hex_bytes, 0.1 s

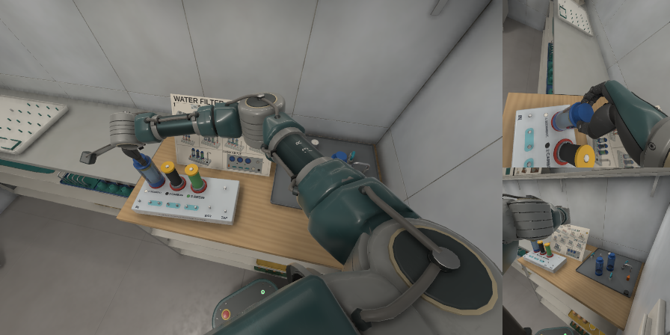R -377 532 395, 1 100 1, -72 0 70, 33, tips 14 22 124, 24 69 125, 7 70 125, -10 41 57, -22 41 52. Base. Head -27 56. Camera 737, 0 83 56, 100 0 0

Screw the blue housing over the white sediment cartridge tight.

7FB8028017FD7FCA57CF78008008008008008008008008008008008007FA8107F1800800800800800
